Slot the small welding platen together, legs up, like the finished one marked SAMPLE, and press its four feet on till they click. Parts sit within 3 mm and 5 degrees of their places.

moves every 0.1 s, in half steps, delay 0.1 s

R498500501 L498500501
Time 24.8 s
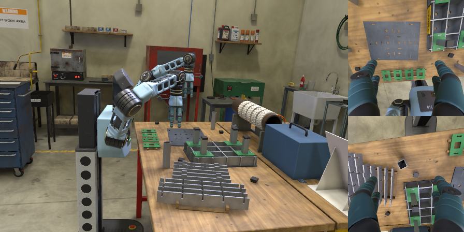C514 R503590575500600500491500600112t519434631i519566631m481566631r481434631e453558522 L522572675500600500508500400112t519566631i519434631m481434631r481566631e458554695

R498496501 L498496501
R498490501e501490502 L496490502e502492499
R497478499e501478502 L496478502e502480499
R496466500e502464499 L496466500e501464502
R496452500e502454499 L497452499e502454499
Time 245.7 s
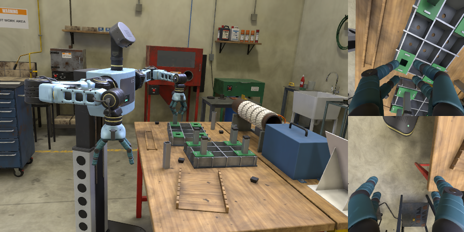C514 R450599472500600500598500520112t519436631i519564631m481564631r481436631e377545493 L509604670500600499590500543028t519522631i519478631m481478631r481522631e462551730

L493500350498532501500e642536434
L491500351498530501500e637532421
L490500354500530500500e632530406
L487500353500530500500i500499500e624528389
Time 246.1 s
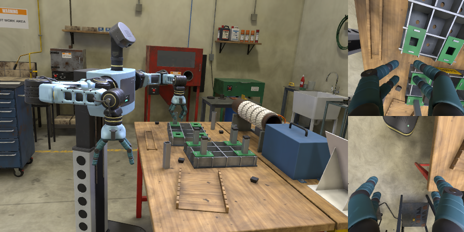C514 R450599472500600500598500520112t519436631i519564631m481564631r481436631e377545493 L509604649500600499596500529028t519522631i519478631m481478631r481522631e479555722

L483500353500532500500e613524379
L481500354499532498500
L479500355497532499500
L476500354497530499500t500501500m500499500r500501500
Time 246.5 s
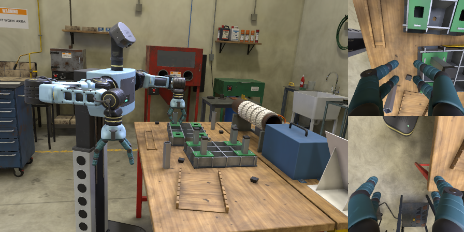C514 R450599472500600500598500520112t519436631i519564631m481564631r481436631e377546493 L507604625500600500599500512029t519522631i519477631m481478631r481522631e498559703

L475500355497530499500
L473500356497530499500
L471500356497530499500
L470500359497530499500i500499500
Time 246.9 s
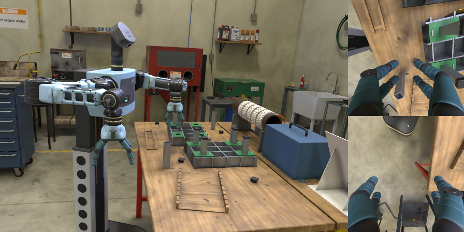C514 R450599471500600500598500520112t519436631i519564631m481564631r481436631e377546493 L503604601499600500600501495030t519523631i519477631m481477631r481523631e508561680

L471500365499528498500
L472504376499526498500
L476514399497522499500
L480526425497516499500
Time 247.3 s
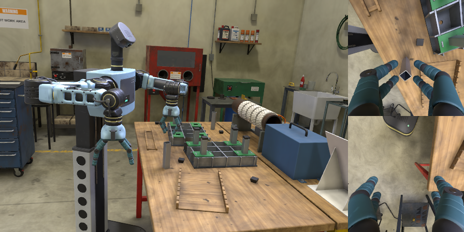C514 R450599471500600500598500520112t519436631i519564631m481564631r481436631e376546493 L498604579499600501598501480031t519523631i519476631m481477631r481523631e510560656

L487534455
L494534478
L498524492497502499500
hold
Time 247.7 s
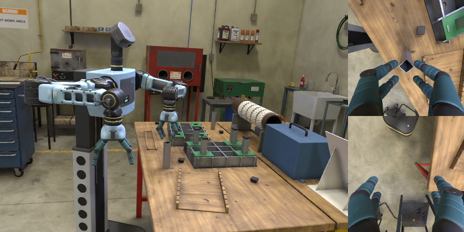C514 R450599471500600500598500520112t519436631i519564631m481564631r481436631e376546493 L496610571500600501597501475031t519523631i519476631m481477631r481523631e508561647

L498504501
hold
hold
hold
hold
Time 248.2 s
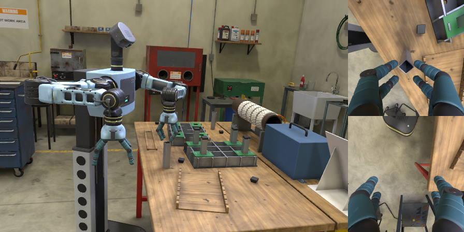C514 R450599471500600500598500520112t519436631i519564631m481564631r481436631e376546493 L496611571500600500597500474031t519523631i519476631m481477631r481523631e508562647

hold
L498498505
hold
L498498505
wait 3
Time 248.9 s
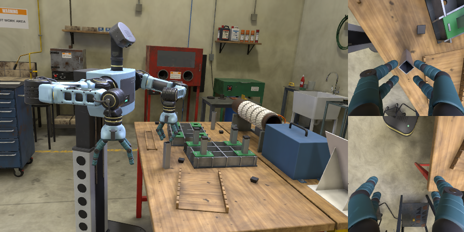C514 R450599471500600500598500520112t519436631i519564631m481564631r481436631e377546493 L496611571500600500597500474031t519523631i519476631m481477631r481523631e508562647

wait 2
L499512503
L499524503
L499538503
L499544503
L499548503
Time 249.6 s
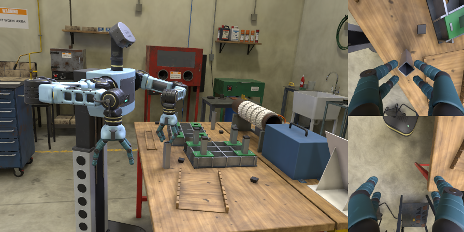C514 R450599471500600500598500520112t519436631i519564631m481564631r481436631e377546493 L496614571500600500597500474031t519523631i519476631m481477631r481523631e508564647

L499550503497502499500t500494500i500506500m500505500r500495500
L499544503
L499536503t500494500m500505500r500495500
L497522504t500494500i500506500m500505500r500495500
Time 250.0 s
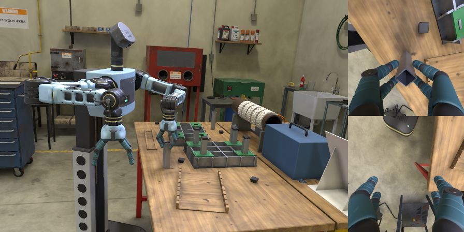C514 R450599471500600500598500520112t519436631i519564631m481564631r481436631e377546493 L496622571500600500596500473023t519519631i519480631m481480631r481520631e507567648

Lt500494500i500506500m500505500r500495500
Lt500494500i500506500m500505500r500495500
Lt500494500i500506500m500505500r500495500
L499500503t500494500i500506500m500505500r500495500
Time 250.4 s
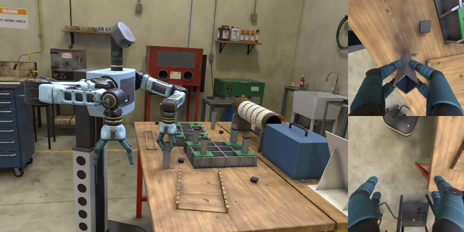C514 R450599471500600500598500520112t519436631i519564631m481564631r481436631e376546493 L496624571500600499596500473010t519512631i519486631m481485631r481515631e507568648

Lt500500499i500506500m500501500r500499500
Lt500494497i500509496m500509496r500491496
Lt500483491i500524486m500525487r500475487
Lt500474484i500535474m500537475r500463474
